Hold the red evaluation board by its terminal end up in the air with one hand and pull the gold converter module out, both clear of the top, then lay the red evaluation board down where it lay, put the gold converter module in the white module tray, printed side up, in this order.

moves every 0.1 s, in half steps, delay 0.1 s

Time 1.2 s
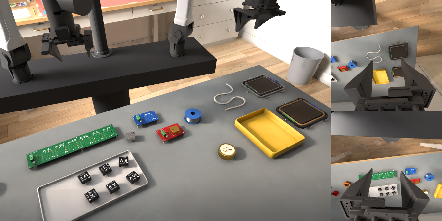C539 R435584411501600501594498534075 L572582459501600500594500534075

hold
R508506496500494496500 L494502490494504500500
R524518491500482492500 L487504473486512501500
R539528486497470484500 L472508449478524503500
R559540480495460478500 L453510426470534505500
R571546475495452474500 L436510407464546507500
R577550473495448472500 L430506399460550508500
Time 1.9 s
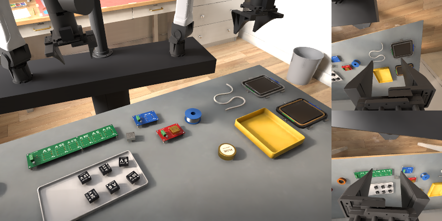C539 R439586409507600499590494542075 L569583455498600494596503527075

R577552473493446472500 L428506399458550508500
R577550473493444470500 L426506401460550510500
R575552473491444470500 L424506401460550510500
R573552471491444470500 L420508397462552510500
R573552471491444468500 L418510397464552511500
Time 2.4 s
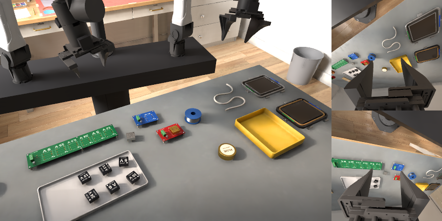C539 R449592404521598498575485565075 L556585439489597478599511498075

R571550471491444468500 L418512395464552511500
R575546471489444468500 L420514397465552513500
R581540469489444466500 L420516401465550513500
R585536466487444467500 L420516401465552513500
R587532464487444465500 L420514399464552511500
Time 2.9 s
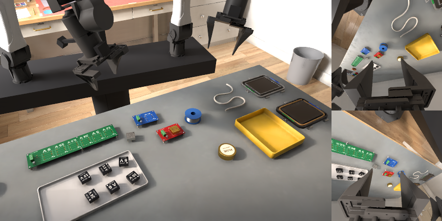C539 R460598399536593499552480583075 L543587423476591467594513469075

R585528462487444465500 L420510395464552511500
R582524461485444465500 L420508395462554512500
R578522459484444463500 L420506397462554512500
R578520459484444463500 L420504399460554512500
R578520461484444463500 L418502399460554512500
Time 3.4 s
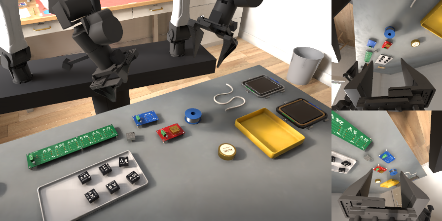C539 R470604395548587506523480595075 L530588408461584461580511442075

R581522463487444465500 L418500399460554512500
R581524465487444465500 L418500401462552512500
R581526465487444465500 L422498403464548509500
R575528467489444466500 L433498419470540509500
R569530469489444466500 L447500438480530507500
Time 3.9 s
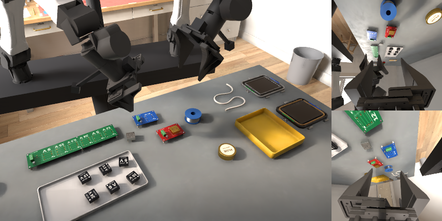C539 R480609390558580516493485599075 L517590395446575462561504421075

R561532471491446468500 L464500457
R555534474493446470500
R551536474493448472500
R551536472491450474500
R541532476493460480500
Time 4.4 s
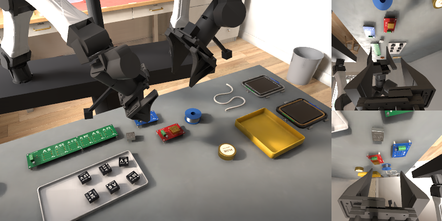C539 R490614385563573528465493594075 L512591391442573464555502416075

R529528481
R517522487
R508516494502490496500
hold
hold
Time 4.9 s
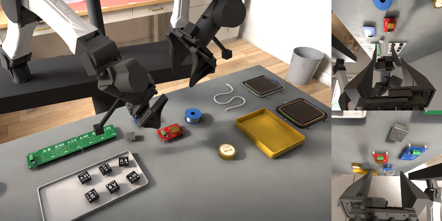C539 R495617381563570534453500588075 L512591391442573463555502416075

R502512498504498500493
R512516494498496498500
R524526489492494496500
R537542484488492496500
R547560480486490495500
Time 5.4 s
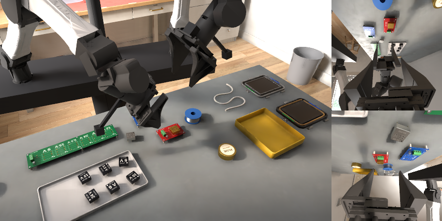C539 R495618381564569534452501588068 L512591391442573463555502416075

R549576478486492497500
R545588482
R534588493490494500500
R522582501494496502500
R512566504496496502500
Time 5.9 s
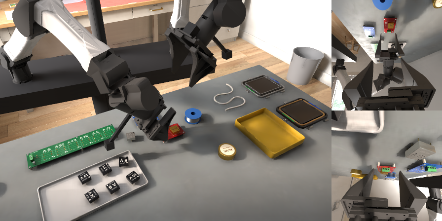C539 R501630380562570534449504586068 L512591391442573463555502416075

R508550504496498502500
R500500500500500500500 L500500500500500500500
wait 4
R502498500500500500460 L500500500500500500469
R504498500500500498460
R504498500500500498460
R502494502500500498460
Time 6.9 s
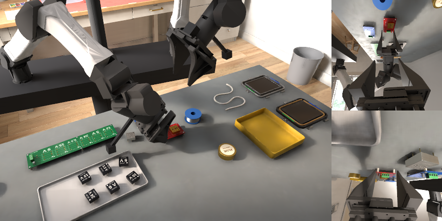C539 R501632380562571534449503586049 L512591391442573463555502416051

R500476500500498498490
R496454502502496496490 L498500498
R490432506504494496490 L498500488
R485410515506490494500 L495502478498496498500
R475386523510486492500 L489504470
R471366523511482484500 L483506465498494498500
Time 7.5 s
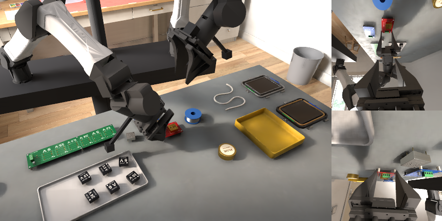C539 R498631381560572536448500585049 L512591391442573463555502416044

R471348517511482478500 L476508463
R470346507509484474500 L474510463
R480360497503488476500 L475508467
R492382488499494478500 L477508469500498498500
R502412490497496482500 L481506473
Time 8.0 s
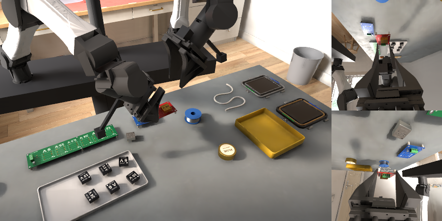C539 R494613382562565543443501582049 L508592388442572463555502417044

L487506479500500498500
hold
hold
hold
R506470500498498492500 L499516484496502494500
R506488502500500496500 L497530482494508492500
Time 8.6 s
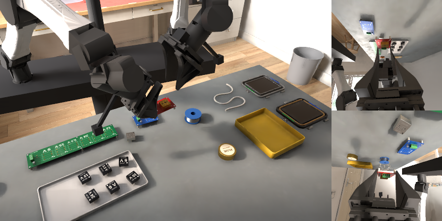C539 R493610381563564543442502582049 L506593387441572464555502416044

R506492502500500498500 L491550480494514488500
R506494502 L483570483493518486500
L478588489497520486500
L474594495502516488500
L476586497504512492500
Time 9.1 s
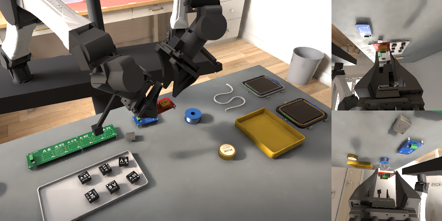C539 R493610382563565543442502582049 L503599385442573465549498413044

L480574497506506494500
L486558499506502496500
L490548502506500498500
L494536504506500498500
hold
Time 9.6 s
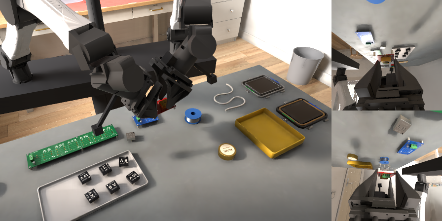C539 R493610382563565543442502582049 L500608385441575469546500411044

hold
R506492500 L496512502502500500460
R506494502 L498500500500500500460
L498498496498500500460
R504496502500500498500 L498496490494500498476
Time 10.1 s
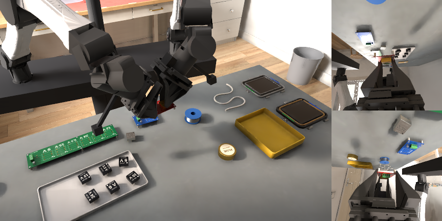C539 R494610382563565543442502582049 L500608385441575469546500411024

R496512502500500504500 L497484474484502497500
R488530504502502512500 L494470460472502497500
R478546507503502518500 L490458458462504496500
R470560507503504524500 L482450463458506496500
R468560511 L477450483470508501500
R468560511507502524500 L472454501488508510500
L472454505505506520500
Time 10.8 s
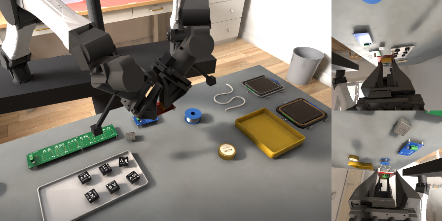C539 R493611381562566542443502582049 L500608384442574465546494411024

R468560511 L474452503515506525500
L479450485513504525500
L486452461503504524500
L486450443483504517500
L489444430462504508500
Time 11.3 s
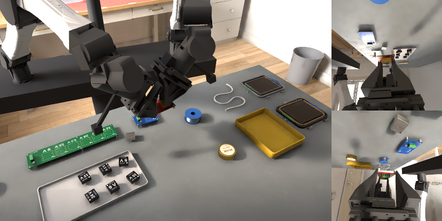C539 R493611382562565544443500582049 L500607385441576472547503412024

R470562503 L491440430448506498500
L491438434440506494500
R468564507 L488440450442506492500
L485440473452508494500
R469560515 L480444489472508501500
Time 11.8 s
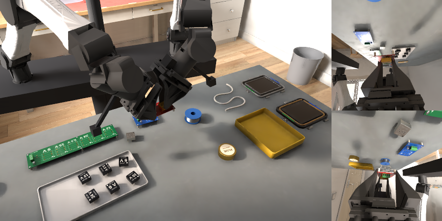C539 R493611381562566542443502582049 L499608383441574468546498411024

L476450499492508510500
L476450501505508520500
L476450499515506525500
R468562511505504524500 L481450483
L484452463501504524500
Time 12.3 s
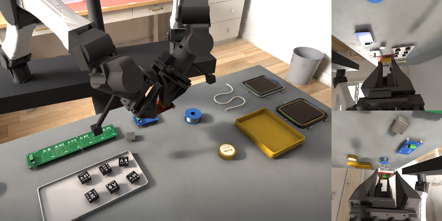C539 R493611382562565544442500582049 L500607385442575467546497411024

L488450444481504517500
R466566503 L493446432462504508500
R466566505 L493442432448506500500
R466568505 L491440434440506494500
L484442453442508494500
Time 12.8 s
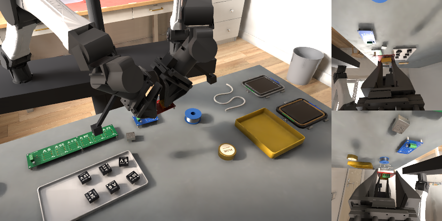C539 R493611382563565543443501582049 L500607384441575472547504412024

L483444477452508496500
R467564515507502526500 L480446493472508501500
L476452505492508510500
L476452505507506520500
R465564513 L478452501515506525500
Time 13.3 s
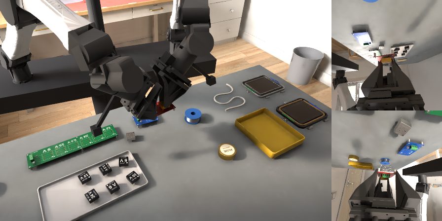C539 R493611381562566542443502582049 L499607384442573464546493411024

R464566511 L481452483
L484454461503504524500
L486450449485504517500
L488446442468504509500
L484444451464506505500
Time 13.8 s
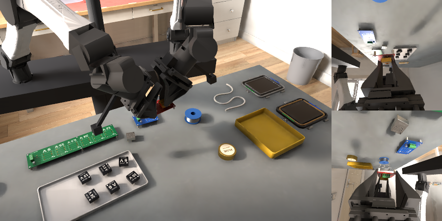C539 R493611382562565543443500582049 L500607385440575472547505412024

R464568505 L480446461
L481446465464506505500
L483446467466506505500
hold
L485444469
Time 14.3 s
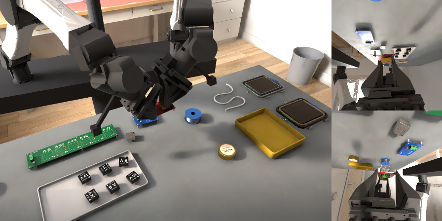C539 R493611381562566542443501582049 L499607384440574470546501411024

R463566514 L485442467470506505500
R460570512505502528500 L486436455462506504500
R458572512505504530500 L488432444454506500500
R456574512 L484434451454506500500
L479436465
L475440483472508505500
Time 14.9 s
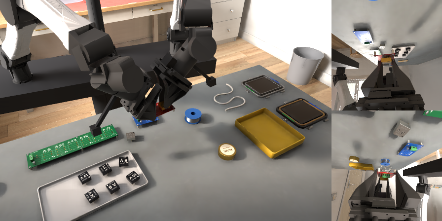C539 R493612381562567541444501583049 L499608383440573467546498411024

L472442497489508512500
L474444497503506520500
L480452495515504525500
L489464484
R482534509 L499482474513500517500
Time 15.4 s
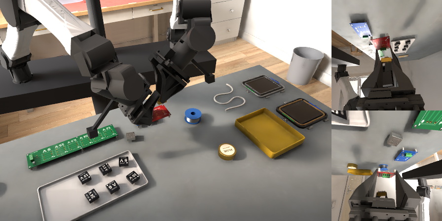C539 R489617382557571542445496583049 L497601382436569466544496410024

L507502472502498508500
L511506476492498498500
L505502488488498496500
L500500498488500495500
L498502506
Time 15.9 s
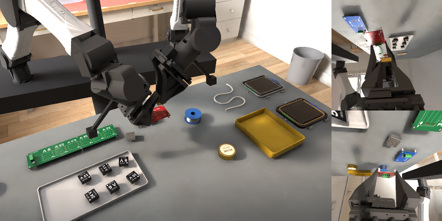C539 R489617382557571541445496583049 L497600378434567465544497410024

hold
hold
hold
R510530498498504504500 L506484508494504500500
R531534487492506498500 L513492523498506502500
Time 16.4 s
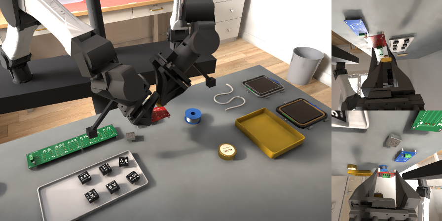C539 R489617382557571541445496583049 L497602379434567466544497410024

R557546480488510495500 L528496537500508504500
R579562475484510493500 L540498550502510504500
R583574481484508493500 L554494556
R578578487 L560486552500504504500
R556574494490504496500 L548480538496502504500
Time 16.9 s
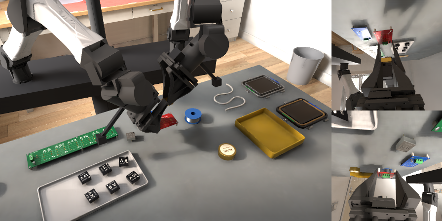C539 R497624380559572537447501585049 L503604383434568468543499410024

R532568499494502500500 L533478527496500504500
R516562499498502502500
R506556498498502504500 L503484514
R502548500500502504500
R496548502500502506500
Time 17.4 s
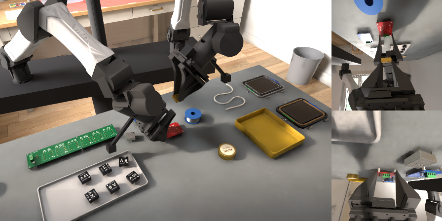C539 R500632381560572535447502585049 L510603386435568467544499410024

hold
hold
hold
R498522504502500504526
R502500502500500500500
R494496502502498500500
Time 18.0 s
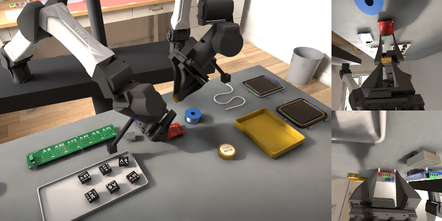C539 R501632380560572535447502585059 L509603386435568467544499410024

R488496495498496500500
R480484491
R474468489498494498500
R471456481498494496500
R467442471496496492500 L496488506496500504500
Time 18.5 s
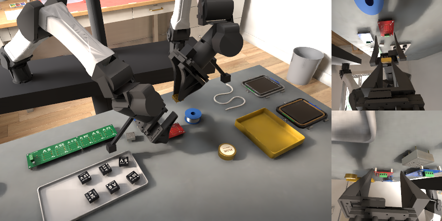C539 R499632381559571537446501584075 L509603386435568467544499410024

R457430472491496486500 L492504488498494502500
R447420478489496482500 L485522469500486498500
R426422495489496480500 L464530443500478496500
R410428508489494480500 L441536422498470494500
R393438518493494484500 L414536407496468494500
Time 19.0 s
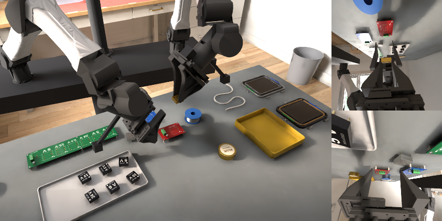C539 R490627378559572536446502584075 L508604384435568465546499411024

R379446529496494488500 L398536396494464498500
R373454537500494492500 L393530390492460502500
R372458545500494494500 L391524386490456504500
R370460549502492494500 L391520386490456506500
R368460551504494496500 L391512384490456506500
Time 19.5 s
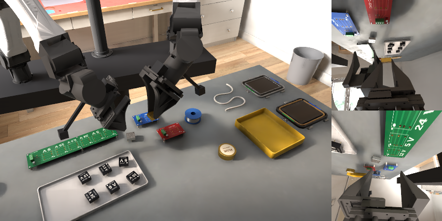C539 R467621384559572536446503584075 L490609371441568456557496418024

R364460554506494498500 L391508386490456506500
R364462556 L393508390492458506500
R370464553 L394520398496458506500
R384468549504496496500 L396534408500458504500
R409476536504498494500 L398550416504460502500
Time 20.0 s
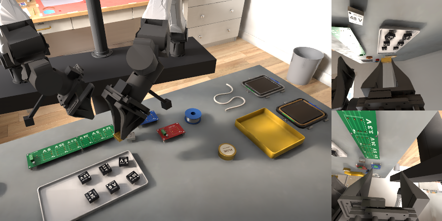C539 R444616391559572537446502584075 L470611355448565444571495429024

R435482525502502494500 L403562424506460500500
R463488518 L403568432506464500500
L407568440506470498500
L422556453504480500500
R496492510 L441542466502488500500
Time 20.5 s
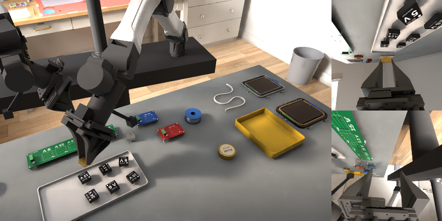C539 R432614394560572535447503585075 L450618340457563435581496442024

L465530483
hold
hold
hold
L502530496504496498500
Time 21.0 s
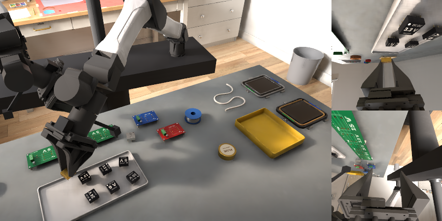C539 R432614394560572535447503584075 L442620336459562433583496445024

L502538492504498496500
L499548482
L497556476500498498500
L495558478498498498500
L495558482498498498500
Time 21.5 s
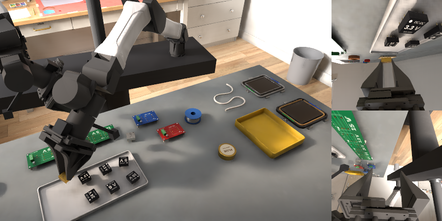C539 R432614394560572535447503584075 L442621333459561432583495445024

L495554484
L493544482
L495536484496498500500
L498532488
L500532490498498498500
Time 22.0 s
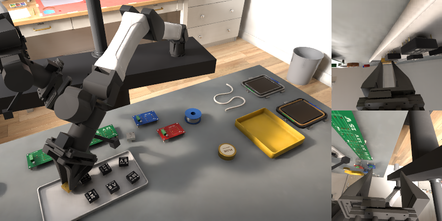C539 R432614394560572535447503584075 L441629332459562433583495445024

L500532494500498498500
hold
hold
L500508496498498500516
L498490494496500502500
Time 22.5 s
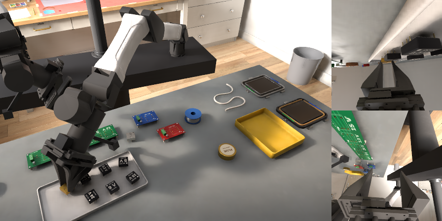C539 R432614394560572535447503584075 L441629331459561432583495445024

L496486492
L496484492
L498476492496502502500
L500464492494502502500
L500446492492504502500
L500424494490504504500
L502404504
L505384518492504502500
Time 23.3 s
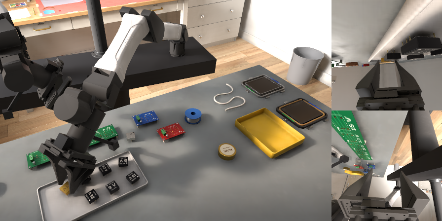C539 R432614394560572535447503584075 L441629331459561432583495445040

L511370534496504502500
L514364541
L516382537
L515408531498504500500
L511442524
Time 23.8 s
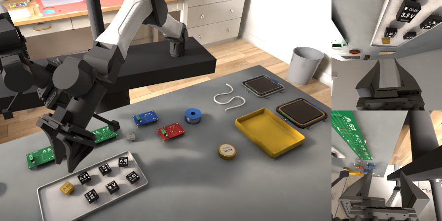C539 R431614394560572535447503584075 L443612335458559431583495445040

hold
hold
hold
hold
hold
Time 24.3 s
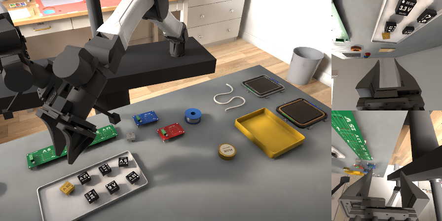C539 R431614394560572535447503584075 L444609337458559431583495445040

hold
hold
hold
hold
hold
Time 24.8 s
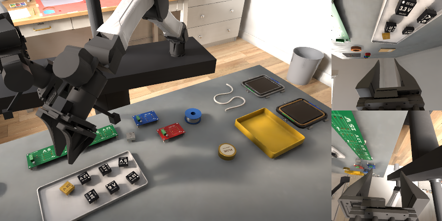C539 R431614394560572535447503584075 L444609337458559431583495445040

hold
hold
hold
hold
hold
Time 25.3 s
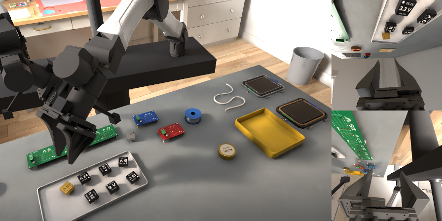C539 R431614394560572535447503584075 L444609337458559431583495445040

done
